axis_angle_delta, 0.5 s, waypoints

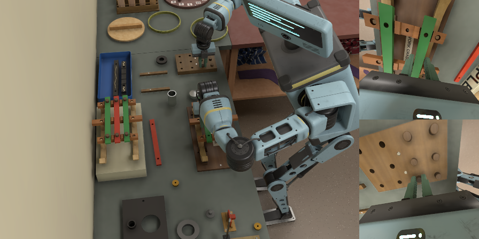R 390 -373 27, -1 0 -100, -100 0 1, 13. L 442 58 90, 0 1 -100, 100 0 0, 28. Base. Camera 661 1140 1459, -6 -63 -77, -99 12 -2

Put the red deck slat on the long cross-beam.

right position: 0.0 0.0 0.0; rotation: 0.41 -0.91 0.04 0.1; gripper: 0.0
left position: 3.7 0.4 3.6; rotation: -0.03 0.02 1.00 0.5; gripper: 3.3
